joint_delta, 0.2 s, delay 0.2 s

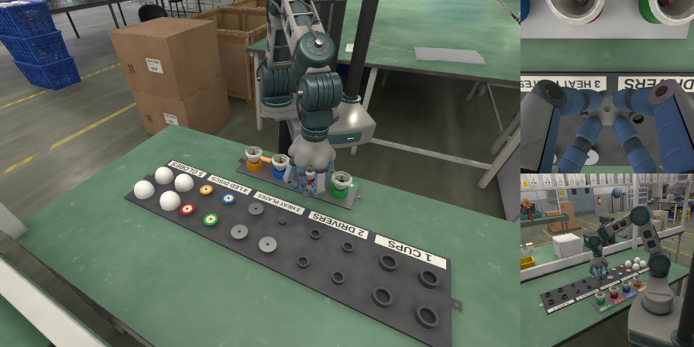R joints 81 -88 16 110 0 53 -6, 446 -122 99, 1 0 -100, 97 23 0, 24, tips 0 -21 156, 22 0 156, 0 22 156, -22 0 156. Torso joints 538. Base. Camera 926 -265 575, -75 3 -66, 7 100 -3

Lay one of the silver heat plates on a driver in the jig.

R455388417574496512659485t500507497i489500494m500489495r511500495 B500500500
